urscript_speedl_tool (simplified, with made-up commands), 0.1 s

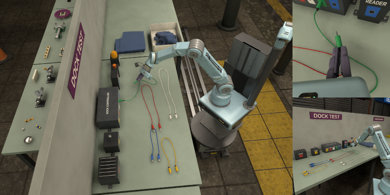R -116 1206 1166, -64 62 -45, -58 1 82, 4. Base. Camera 1297, -4 77 63, 100 5 0

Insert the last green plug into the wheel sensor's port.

speedl(in_tool([-0.055, 0.273, -0.045, -0.67, 0.01, 0.53]), a=5)
rq_move(255)
set_base([0.000, 0.000, 0.00])
